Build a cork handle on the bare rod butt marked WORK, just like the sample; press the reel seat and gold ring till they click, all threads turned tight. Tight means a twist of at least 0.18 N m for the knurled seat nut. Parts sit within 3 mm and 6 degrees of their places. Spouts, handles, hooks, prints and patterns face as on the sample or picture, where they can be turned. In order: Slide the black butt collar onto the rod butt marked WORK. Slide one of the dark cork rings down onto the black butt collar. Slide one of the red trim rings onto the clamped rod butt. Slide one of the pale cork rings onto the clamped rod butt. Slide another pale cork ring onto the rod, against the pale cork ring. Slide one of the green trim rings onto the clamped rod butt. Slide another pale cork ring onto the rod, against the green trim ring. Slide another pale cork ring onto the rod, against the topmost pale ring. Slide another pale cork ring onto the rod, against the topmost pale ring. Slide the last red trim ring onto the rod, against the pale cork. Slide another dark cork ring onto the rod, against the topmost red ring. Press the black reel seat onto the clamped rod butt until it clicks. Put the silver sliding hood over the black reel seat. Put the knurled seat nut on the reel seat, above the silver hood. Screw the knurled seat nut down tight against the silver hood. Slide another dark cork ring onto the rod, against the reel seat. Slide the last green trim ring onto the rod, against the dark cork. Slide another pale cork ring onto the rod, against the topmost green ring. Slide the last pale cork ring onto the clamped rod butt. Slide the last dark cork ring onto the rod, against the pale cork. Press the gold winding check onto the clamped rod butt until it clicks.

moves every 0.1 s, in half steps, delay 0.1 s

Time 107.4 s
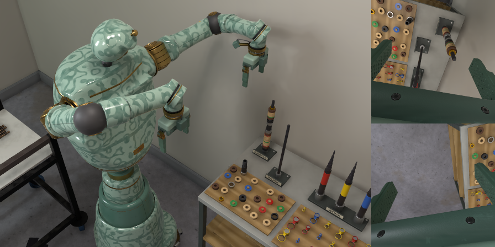C544 R489772505500600500564500577110e434703461 L567771589499600500564501576110e531740648

hold
B500499503
B500497508
B501494515
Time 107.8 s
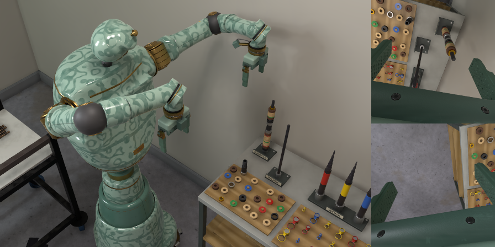C544 R489772505501600500563500578110e434703461 L566771591499600500564501577110e530740649

B501492521
B501490527
B501488533
B502485540
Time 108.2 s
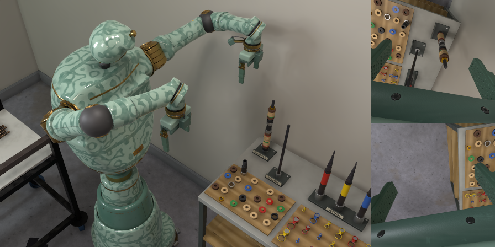C544 R491771507501600500557500582110e440703458 L561771598499600500557501582110e520740653

B502483545
B502481550
B503479555
B504478560
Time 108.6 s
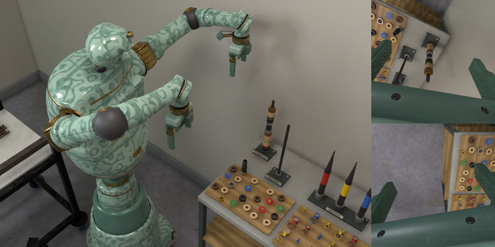C544 R494771511500600500544500590110e451703455 L550770612499600499544501590110e501740660

B504476564
B504475568
B504473572
B504472575
